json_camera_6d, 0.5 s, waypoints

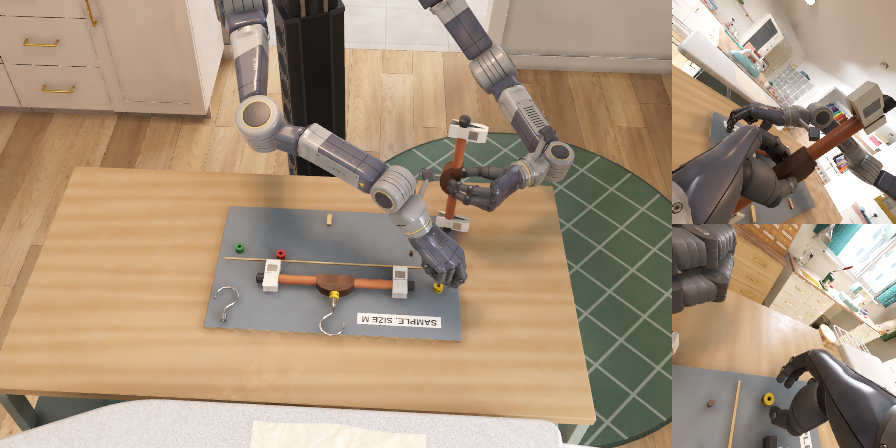R 213 103 1492, 0 65 76, 86 38 -33, 33, tips 15 23 124, 24 71 125, 6 71 126, -10 40 66, -21 39 60. L 248 -90 1517, -98 -15 13, 19 -74 64, 16, tips 16 -31 124, 24 -62 125, 7 -61 125, -10 -43 55, -22 -42 50. Base. Camera 1266, 0 -65 -76
{"right": {"position": [0.213, 0.103, 1.492], "rotation": [0.506, -0.655, 0.562, 0.863, 0.384, -0.330], "gripper": 0.033, "thumb": [0.015, 0.023, 0.124], "index": [0.024, 0.071, 0.125], "middle": [0.006, 0.071, 0.126], "ring": [-0.010, 0.040, 0.066], "little": [-0.021, 0.039, 0.060]}, "left": {"position": [0.248, -0.090, 1.517], "rotation": [-0.001, -0.652, -0.758, 0.194, -0.744, 0.640], "gripper": 0.016, "thumb": [0.016, -0.031, 0.124], "index": [0.024, -0.062, 0.125], "middle": [0.007, -0.061, 0.125], "ring": [-0.010, -0.043, 0.055], "little": [-0.022, -0.042, 0.050]}, "base": [0.000, 0.000, 0.000]}

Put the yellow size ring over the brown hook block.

{"right": {"position": [0.215, 0.127, 1.522], "rotation": [0.498, -0.659, 0.564, 0.867, 0.377, -0.326], "gripper": 0.033, "thumb": [0.015, 0.023, 0.124], "index": [0.024, 0.071, 0.125], "middle": [0.007, 0.071, 0.126], "ring": [-0.010, 0.040, 0.066], "little": [-0.021, 0.039, 0.060]}, "left": {"position": [0.248, -0.089, 1.519], "rotation": [-0.002, -0.652, -0.759, 0.194, -0.745, 0.639], "gripper": 0.002, "thumb": [0.015, -0.058, 0.113], "index": [0.023, -0.050, 0.121], "middle": [0.005, -0.046, 0.118], "ring": [-0.010, -0.044, 0.055], "little": [-0.021, -0.042, 0.050]}, "base": [0.000, 0.000, 0.000]}
